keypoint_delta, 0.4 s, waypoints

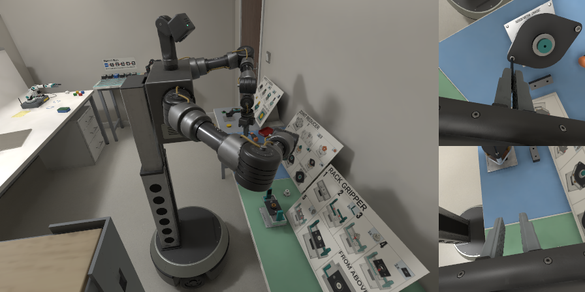R 192 616 833, -10 71 70, 99 0 14, 22. L 128 655 1106, -1 100 0, 50 0 87, 4. Base. Camera 818, -2 55 84, 100 4 0

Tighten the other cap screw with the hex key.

R500500500 L501506501497500496502500503 B500500500
